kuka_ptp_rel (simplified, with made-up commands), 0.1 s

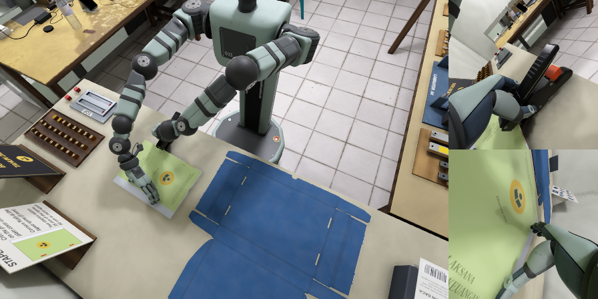R joints 87 13 64 35 22 -33 -135, 712 -104 800, 47 -3 -88, 9 100 1, 81, tips 11 -32 89, 17 111 89, 3 111 91, -10 111 88. L joints 111 -14 27 65 -24 -38 -54, 483 -141 840, -13 -2 -99, 7 100 -3, 19, tips 13 -23 104, 19 -55 105, 3 -54 105, -10 -53 102. Torso joints 660. Base. Camera 773 344 1606, -39 -28 -87, -49 87 -6

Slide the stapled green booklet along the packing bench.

R: PTP_REL {A1 -0.01, A2 -0.04, A3 -0.02, A4 -0.07, A5 -0.01, A6 -0.04, A7 0.01}
L: PTP_REL {A1 1.28, A2 0.00, A3 -0.03, A4 2.73, A5 -0.08, A6 1.74, A7 -0.07}
L: GRIP(4.0)
